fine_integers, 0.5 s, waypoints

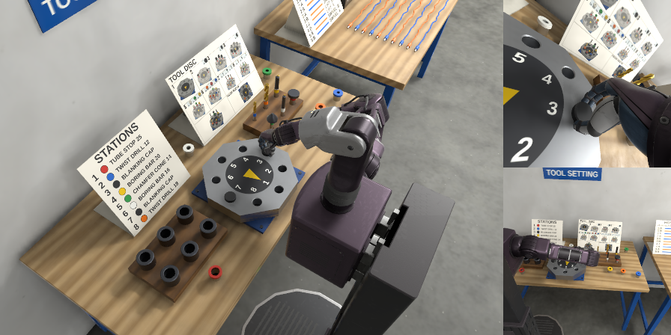R 422 -377 852, 1 0 -100, 91 -42 1, 32, tips 13 16 104, 20 60 106, 5 61 105, -8 35 47, -18 35 42. Base. Camera -47 472 1997, 33 -52 -79, -84 -54 1
42228,-37713,85202,26417,16847,130,3227,1269,1569,10427,1989,6024,10561,514,6087,10536,-806,3533,4682,-1843,3481,4242,0,0,0

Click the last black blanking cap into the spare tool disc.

42281,-37754,85093,26417,16847,152,1739,1484,4146,9695,1808,4664,10248,501,4721,10117,-813,3546,4669,-1809,3484,4283,-3,-14,1
